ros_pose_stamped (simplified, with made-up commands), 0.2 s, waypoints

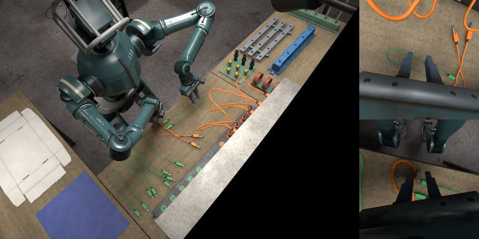R 235 9 49, -13 8 -99, -35 93 12, 27. L 368 190 137, 34 0 -94, 0 -100 0, 27. Base. Camera 798 -360 1134, -37 35 -86, 79 61 -9
right_pose: {position: {x: 0.2347, y: 0.0089, z: 0.0489}, orientation: {x: 0.182, y: -0.980, z: -0.051, w: 0.056}}
right_gripper: {position: 0.0273}
left_pose: {position: {x: 0.3683, y: 0.1903, z: 0.1371}, orientation: {x: 0.985, y: 0.001, z: 0.173, w: 0.000}}
left_gripper: {position: 0.0274}
base: {forward: 0.0000, left: 0.0000, turn_left: 0.000}

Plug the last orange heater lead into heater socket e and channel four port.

right_pose: {position: {x: 0.2475, y: -0.0032, z: 0.0529}, orientation: {x: 0.276, y: -0.960, z: -0.032, w: 0.048}}
left_pose: {position: {x: 0.3701, y: 0.1837, z: 0.1302}, orientation: {x: 0.987, y: -0.003, z: 0.161, w: 0.000}}
base: {forward: 0.0000, left: 0.0001, turn_left: 0.000}
